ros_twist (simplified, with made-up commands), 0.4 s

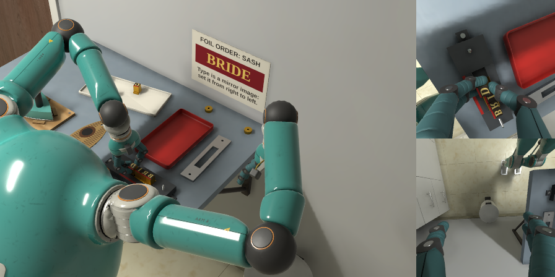R 351 -396 220, 0 0 -100, 0 100 0, 126, tips 0 -75 146, 12 74 147, -12 74 147. L 324 37 53, 22 0 -98, 89 -41 20, 6, tips 0 12 145, 12 -5 143, -12 -17 146. Base. Camera -447 -784 1207, 59 42 -68, 60 -80 3

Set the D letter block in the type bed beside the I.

right_twist: {linear: {x: 0.000, y: 0.000, z: 0.000}, angular: {x: 0.00, y: 0.00, z: 0.00}}
right_gripper: {position: 0.126}
right_thumb: {thumb_x: 0.000, thumb_y: 0.000, thumb_z: 0.000}
right_index: {index_x: 0.000, index_y: 0.000, index_z: 0.000}
right_middle: {middle_x: 0.000, middle_y: 0.000, middle_z: 0.000}
left_twist: {linear: {x: -0.001, y: -0.001, z: -0.006}, angular: {x: -0.01, y: 0.30, z: 0.00}}
left_gripper: {position: 0.000}
left_thumb: {thumb_x: 0.000, thumb_y: 0.000, thumb_z: 0.000}
left_index: {index_x: 0.000, index_y: 0.000, index_z: 0.000}
left_middle: {middle_x: 0.000, middle_y: 0.003, middle_z: 0.000}
cmd_vel: {linear: {x: 0.000, y: 0.000}, angular: {z: 0.000}}
